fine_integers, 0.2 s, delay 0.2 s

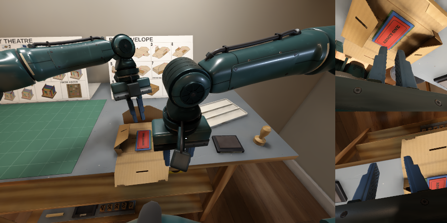R 300 -53 76, 1 1 -100, -3 100 1, 40. L 455 50 90, -33 -13 -93, 37 -93 -1, 14. Base. Head -6 38. Camera 115 -9 374, 78 -8 -62, -10 -99 0
29985,-5306,7622,-447,31278,126,4038,45540,5034,8998,29754,5732,-5527,1438,0,0,0,-1049,6640

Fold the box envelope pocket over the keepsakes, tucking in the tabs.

26327,1989,4272,-100,31340,163,4038,45887,4649,6841,30793,277,-5927,1438,12,13,3,-1043,6632
